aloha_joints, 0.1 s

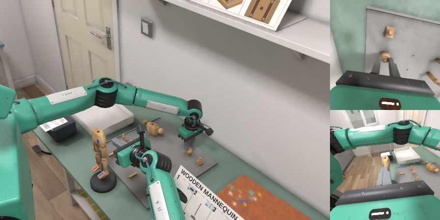R joints 77 31 -75 115 -52 39 -46, 426 105 1092, -32 91 -27, 95 33 -1, 0. L joints 86 20 -102 46 -83 77 -48, 794 236 836, 1 0 -100, -96 -29 -1, 23. Torso joints 591. Base. Camera 247 -639 1795, 34 73 -60, 92 -39 5
[1.507, 0.354, -1.785, 0.797, -1.454, 1.352, -0.840, 0.21, 1.349, 0.542, -1.313, 2.005, -0.905, 0.678, -0.796, 0.00, 0.591, 0.000, 0.000, 0.000]

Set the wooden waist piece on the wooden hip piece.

[1.507, 0.354, -1.785, 0.795, -1.454, 1.354, -0.849, 0.02, 1.349, 0.541, -1.313, 2.005, -0.904, 0.679, -0.797, 0.00, 0.591, 0.000, 0.000, 0.000]
